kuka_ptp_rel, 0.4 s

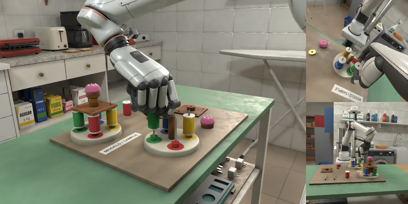R joints -16 34 73 -50 143 141, 539 128 94, 0 -8 -100, -100 0 0, 13, tips 24 42 154, 25 89 156, 9 64 89, -14 60 80, -31 60 72. Torso joints 370. Camera 157 641 339, 57 -76 -30, -81 -59 -2

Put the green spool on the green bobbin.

PTP_REL {A1 -0.02, A2 0.79, A3 1.62, A4 3.36, A5 -4.68, A6 3.19}
GRIP(0.0)
